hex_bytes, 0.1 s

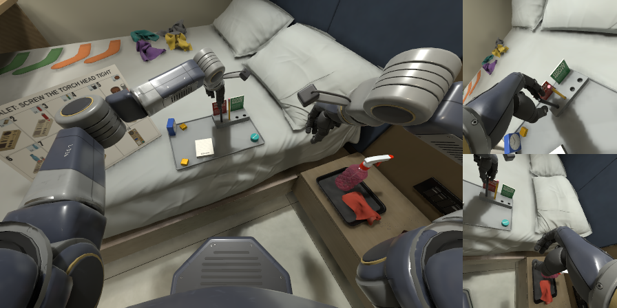R 215 330 297, 0 100 0, 14 0 99, 19, tips 15 30 124, 24 64 126, 6 64 125, -10 40 66, -21 39 60. L -47 438 563, 0 100 0, 2 0 -100, 21, tips 15 -29 124, 24 -65 125, 6 -64 125, -10 -40 66, -22 -39 59. Base. Head 0 54. Camera 761, 0 82 58, 100 0 0

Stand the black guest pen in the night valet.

800800800800800800CDB8008008008008008008008008008008008008008008008047FE806800800800C91800800800800800800800800800800800800800800800800800800800800
